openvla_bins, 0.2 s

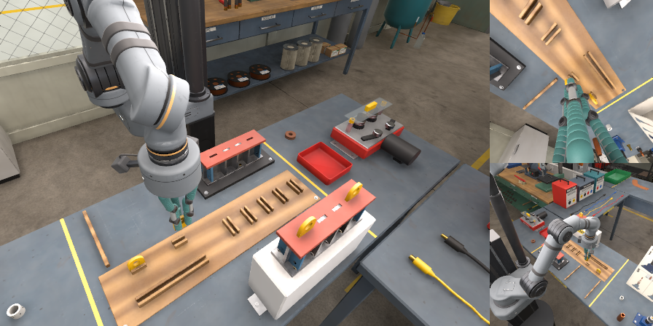R -136 122 592, -6 70 71, 62 58 -53, 11. Base. Camera 595, 6 -70 -71

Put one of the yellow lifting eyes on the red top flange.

142 104 140 128 128 128 0 128 128 128
